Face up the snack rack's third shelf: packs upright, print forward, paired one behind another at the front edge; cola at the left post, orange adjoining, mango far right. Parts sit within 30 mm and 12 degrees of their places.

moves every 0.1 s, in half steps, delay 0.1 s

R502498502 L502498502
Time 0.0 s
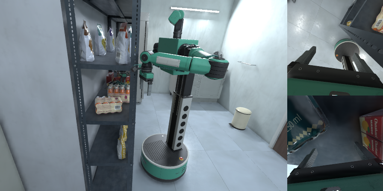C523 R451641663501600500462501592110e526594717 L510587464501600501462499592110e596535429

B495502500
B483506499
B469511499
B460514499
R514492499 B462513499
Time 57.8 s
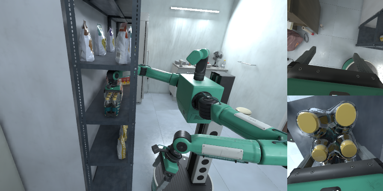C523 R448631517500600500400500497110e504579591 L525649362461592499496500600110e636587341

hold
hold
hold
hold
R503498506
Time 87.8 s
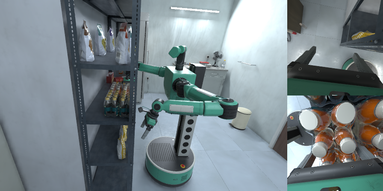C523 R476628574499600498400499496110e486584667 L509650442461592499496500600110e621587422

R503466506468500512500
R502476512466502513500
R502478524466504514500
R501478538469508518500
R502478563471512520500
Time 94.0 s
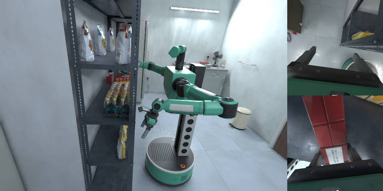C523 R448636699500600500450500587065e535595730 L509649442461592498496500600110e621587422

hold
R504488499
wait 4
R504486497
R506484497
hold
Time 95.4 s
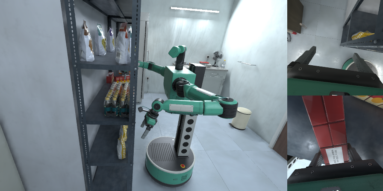C523 R448635702500600500444500583065e536595730 L509649442461592498496500600110e621587422

R507488560500466502500
R507486562502464502500
R507486558502464500500
R507486560500464500500e507494505
R507486560500464500500e509494504
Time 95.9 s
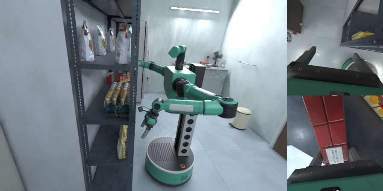C523 R450635719500600500418500558065e540595732 L509649443461592498496500600110e621587422

R509484559502464502500e507496503
R509486557502464502500e504498501
R509486557500464500500e502498500
R509486557500466500500e500494498
R509486557500466500500e498494498
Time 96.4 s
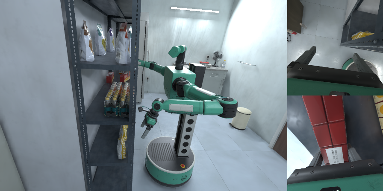C523 R451635736500600499403500525065e543594733 L509649443461592498496500600110e621587422

R508486555500464500500e498498498
R506490546502470500500e495498495
R506496533502478502500e496498499
R503504518500488502500e498502498
R505518505500496500518e498504498
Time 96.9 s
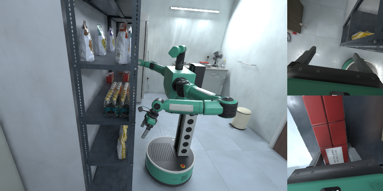C523 R452637749500600500400500497065e543594734 L509649443461592498496500600110e621587422

R504512497
hold
hold
hold
hold
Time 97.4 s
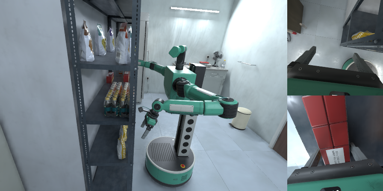C523 R452639749500600500400500496083e543594734 L509649442461592498496500600110e621587422

hold
hold
R502484500
R504468499
R507442497
R517426495498500502500
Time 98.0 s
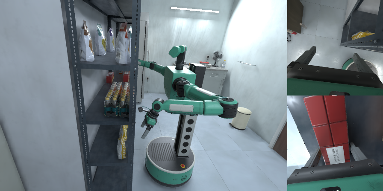C523 R452636749500600500400500496083e543594733 L509649442461592498496500600110e621587422

R546444485496500509500
R577470475493500516522
R592488471493498520500
R593492466493498520500
R589492463495500519500
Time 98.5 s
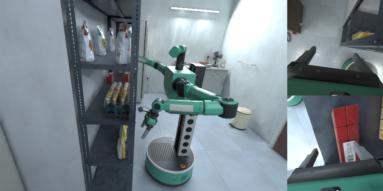C523 R467625745490599496401489496105e562593739 L509649442461592498496500600110e621587422

R588492459497500519500
R588492459497498519500e618506500
R590494459499500518500e619512492
R590494457501502518500e615514485 Le500506498
R586494458501500516500
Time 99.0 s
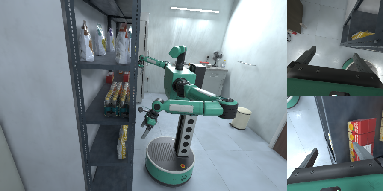C523 R490623734472596495404472496105e596594740 L509649442461592498496500600110e620588422

R576496459503500514500
R565500466504502509500
R539498479501502506500
hold
hold
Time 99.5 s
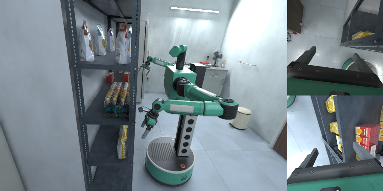C523 R508622725461592499408461496105e618597734 L510649442461592498496500600110e620588422

hold
hold
hold
R502498502
R501500504
hold
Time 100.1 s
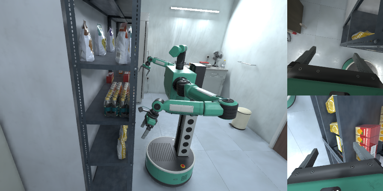C523 R508622725461592498408461496105e619597734 L509649442461592498496500600110e620588422

hold
hold
B500497500
B500486500
B500472500
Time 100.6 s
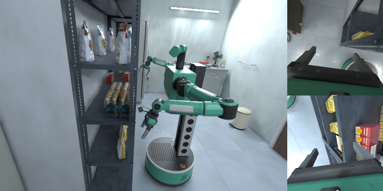C523 R508622726461592498408461496105e618597735 L509650443461592499496500600110e620588422

B500459500
B499449500
B499443500
B499442500
B500444500
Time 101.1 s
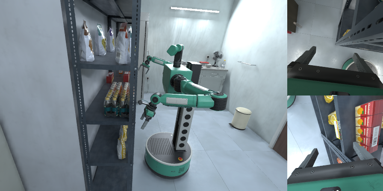C523 R507622753461592498408461497105e618597758 L508649470461592498496500600110e619588445

B500450500
B500459500
B500472500
B500486500
hold
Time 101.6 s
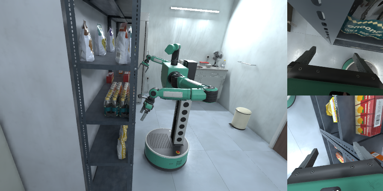C523 R506623776461592498408461497105e616597783 L507649492461592498496500600110e618588470

hold
hold
hold
R503502506500500500500
R502500502
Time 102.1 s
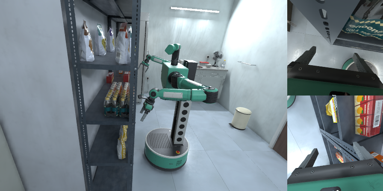C523 R506622774461592498408461496105e616597783 L507649491461592498496500600110e618588471

hold
hold
hold
R472496483503500506500
R440494464506500509500
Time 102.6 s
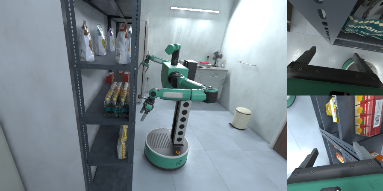C523 R505622774460592499408460496105e616597784 L507649491461592498496500600110e618588471

R420496452505500507500
R411496449503502506500
R407494448503500504500
R409494450502500500500
R410496454499500496500
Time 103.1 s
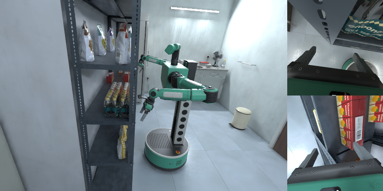C523 R482621761456590502410456495105e594593789 L507649491461592498496500600110e618588471

R410498456499498492500
R408498456498498490500
R409498458496498489500
R409500462495498485500e379492472
R408500464495498483500e379488464
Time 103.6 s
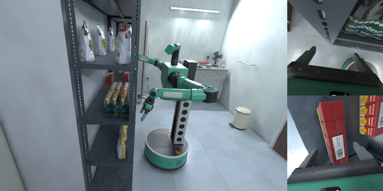C523 R456621749465594499406465494105e560592788 L507649491461592498496500600110e618588471

R415500467495498485500e393486461
R430502474497498486500e411490462
R463500487499498494500e453498478
hold
hold
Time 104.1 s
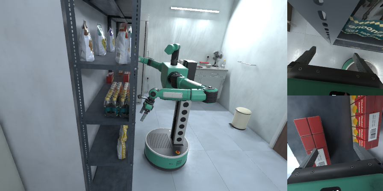C523 R438622743477597496403477493105e535590780 L507649491461592498496500600110e619588471

hold
hold
hold
R500500500
R500498502
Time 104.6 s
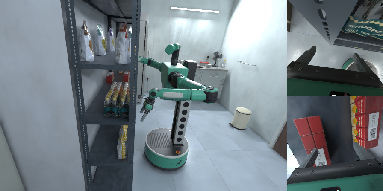C523 R438622743476597496403476493105e535590780 L507649491461592498496500600110e619588471

R500498502
hold
hold
R469500487498500490500
R436500475497500482500
R414506465497498482500
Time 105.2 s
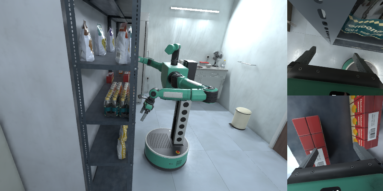C523 R435622742479598495402479494105e531590778 L508649491461592498496500600110e619588471

R408510462499500484500
R406512463503500485500e392484400
R407516460508500486500
R419526460510502488500
R434540462508502490500
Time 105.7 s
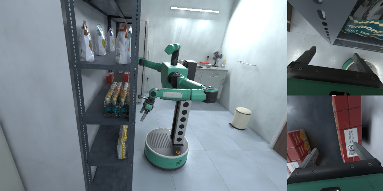C523 R410626733496600495400495493105e503587753 L507649491461592498496500600110e619588471

R463544478506500497500
R489542494
R501534506502500502500
R503526504
R502516500500500500500
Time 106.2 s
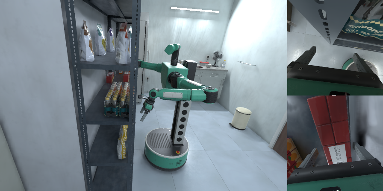C523 R401636727500600500400500494105e493590739 L507649491461592498496500600110e619588471

hold
hold
R502496502500500500460
R503498504500500500460
R502498502500500500460
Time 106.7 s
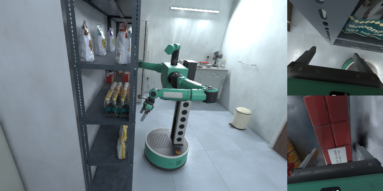C523 R400639727501600500400501494103e493591739 L507649491461592498496500600110e619588471

R502498502500500500471
hold
hold
R502496502500500500490
R502488502500500500490
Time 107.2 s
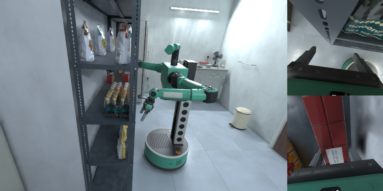C523 R400639727501600500400501493065e492591739 L507649491461592498496500600110e619588471

R502480502
R502474502
R504468499
hold
R506470497
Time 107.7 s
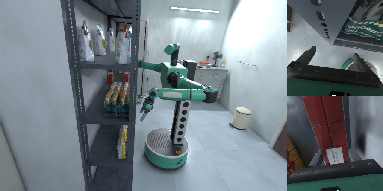C523 R400637728501600500400501493065e492590739 L507649491462592498496500600110e619588471

hold
hold
R525488469e509498517 Le492502500
R544486439500502502500e516496530
R558484420e520500531
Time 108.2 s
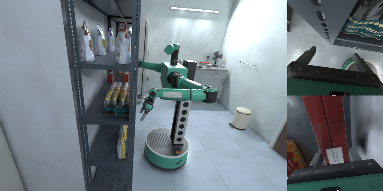C523 R403635723501600501400501494065e494589741 L507649492462592498496500600110e619588471

R565484413498500500500e515502524
R569486412e512502518
R571486413498502500500
R576488419
R579488422500502500500
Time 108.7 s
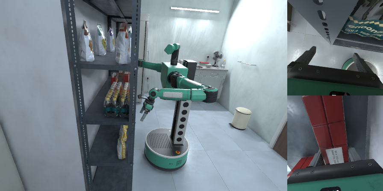C523 R420635700500600500400500496065e499590749 L507649491462592498496500600110e619587471

R584486429500504500500
R590486438498506500500e511502514
R601486451498506500500e519496523
R604486466498508500500e521500527
R607486484498508500500e531498535
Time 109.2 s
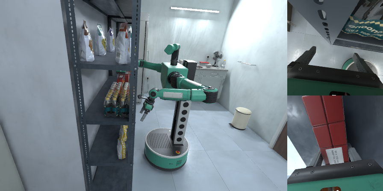C523 R444635684500600500400500502065e503592754 L507649491461592498496500600110e619588471

R607488504500508500500e538494542
R603490530500506498500e553502553
R593488552500504498500e566496561
R569490577500502500500
R544488595
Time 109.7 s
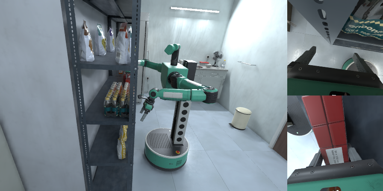C523 R471635690501600500400501508065e516592767 L507649491461592498496500600110e619588471

R524488607500496500500
R512488610500494500500
R504488607500494500500
R502488609502494500500
R502488609502494500500e568496528
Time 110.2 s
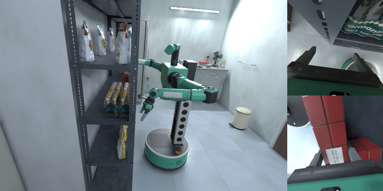C523 R475635719501600499400501502065e539593782 L507649491461592498496500600110e619589471

R503488605500494500500e565494522
R505488601500496502500e556496518
R503488593502496502500
R502492567
R501500540500498500500
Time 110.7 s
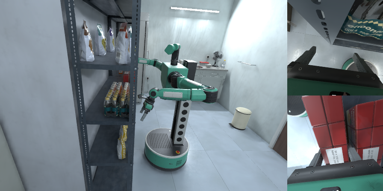C523 R475635746500600500400500496065e556593788 L507649492461592498496500600110e619588471

R501506516
R503518504500500500518
R504512499
hold
hold
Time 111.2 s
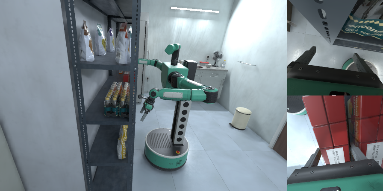C523 R475639750500600500400500495083e559593788 L507649491461592498496500600110e619588471

hold
hold
hold
R502484500
R504464499
R514440499498502502500
